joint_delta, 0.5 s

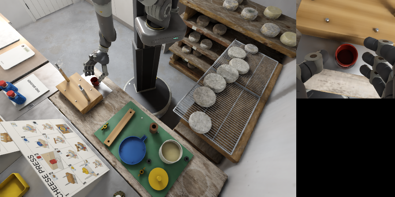R joints 57 45 -31 143 121 65 -90, 172 -446 76, 38 -52 -76, -78 -63 4, 62, tips 0 -43 176, 30 40 178, 0 42 179, -30 41 178. Torso joints 906. Base. Camera 827 -331 856, -44 19 -88, 31 95 5

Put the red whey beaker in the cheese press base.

R424386515460383301659567t500464500i500538501m500537500r500533500 B500500500
